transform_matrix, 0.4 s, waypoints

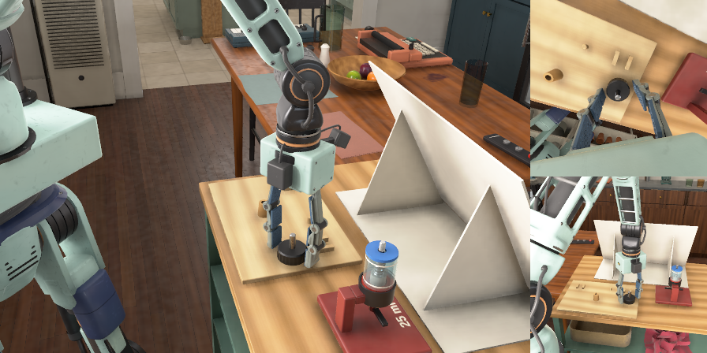R 460 201 35, 0 0 -100, 98 -17 0, 63. Base. Camera 770 -431 566, -43 75 -50, 87 50 1
matrix: 0.173 0.985 -0.005 0.460 0.985 -0.173 -0.004 0.201 -0.005 -0.004 -1.000 0.035; gripper: 0.063
base: 0.000 0.000 0.000

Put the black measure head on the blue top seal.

matrix: 0.174 0.985 -0.003 0.460 0.985 -0.174 -0.003 0.201 -0.004 -0.003 -1.000 0.035; gripper: 0.043
